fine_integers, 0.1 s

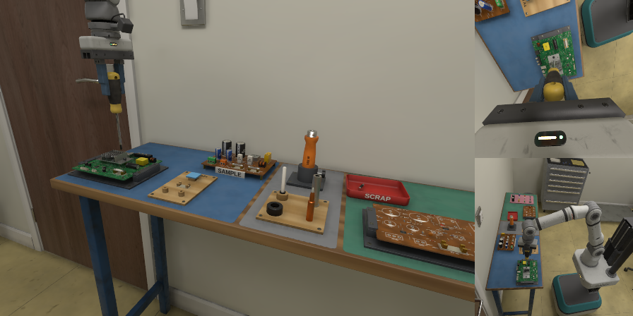R 598 39 223, 1 1 -100, -96 28 -1, 31. Base. Camera 11 -457 294, 91 26 -33, 28 -96 2
59844,3948,22302,-18832,24998,-13,3146,0,0,0

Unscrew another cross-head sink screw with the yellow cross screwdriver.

59855,4997,22577,-11995,28972,50,2186,17,0,0
